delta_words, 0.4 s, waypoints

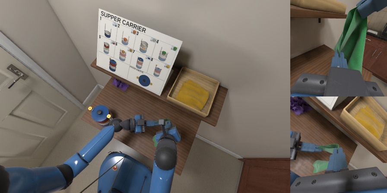R 128 681 147, 22 72 66, 86 -47 22, 2. L 77 798 179, 98 17 8, 8 0 -100, 2. Base. Camera 1037, 2 92 40, 100 -2 0

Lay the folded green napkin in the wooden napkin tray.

R right 3 up 1 near 2 tipaway 1 ccw 2 open 1 L left 2 up 6 tipaway 1 tipleft 2 open 1 B500501500
